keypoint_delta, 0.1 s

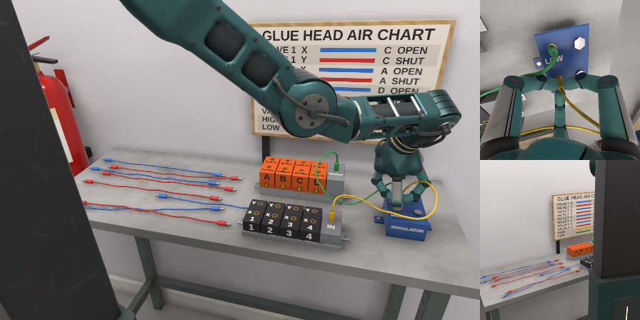R 335 464 598, 17 98 -5, 54 -13 -83, 9, tips 0 -11 137, 12 7 137, -11 7 137. Base. Camera 534, -3 48 87, 100 5 0

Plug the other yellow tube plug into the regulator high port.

R500501500505498493495500507t500511491i484491487m517490486 B500500500
